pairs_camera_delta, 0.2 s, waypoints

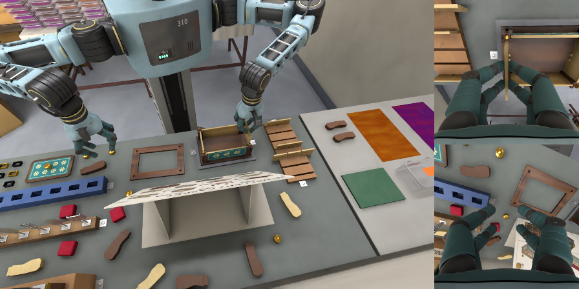R -350 6 618, 1 57 82, 88 -40 27, 33, tips 19 -25 131, 19 25 131, -19 25 131, -19 -25 131. L 109 -65 747, 2 56 83, -98 15 -8, 0, tips 18 7 130, 19 -7 131, -19 -7 131, -19 7 131. Base. Camera 691, -1 -57 -82

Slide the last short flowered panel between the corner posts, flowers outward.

R: position x=+0 y=+0 z=+0 grip=-1 thumb thumb_x=+0 thumb_y=+0 thumb_z=+0 index index_x=+0 index_y=+1 index_z=+0 middle middle_x=+0 middle_y=-1 middle_z=-1 ring ring_x=+0 ring_y=+0 ring_z=+0 | L: position x=+0 y=+1 z=+3 thumb thumb_x=+0 thumb_y=-27 thumb_z=-18 index index_x=+0 index_y=+38 index_z=-32 middle middle_x=+0 middle_y=+39 middle_z=-33 ring ring_x=+0 ring_y=-38 ring_z=-31 | base forward=+0 left=+0 turn_left=+0.0
